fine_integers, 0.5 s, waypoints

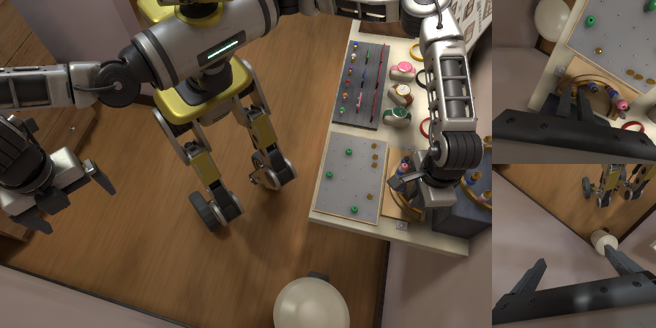R 252 -392 272, 0 0 -100, 0 100 0, 110. L 556 183 69, 0 0 -100, -83 55 0, 12. Base. Camera 627 -238 812, -43 20 -88, 56 82 -9
25192,-39200,27155,6,-31415,3,11000,55594,18333,6904,-14832,27680,32,1198,0,0,0

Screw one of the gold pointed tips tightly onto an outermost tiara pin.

25193,-39193,27155,7,-31415,4,11000,55627,18339,6896,2207,31317,21,812,-29,0,1
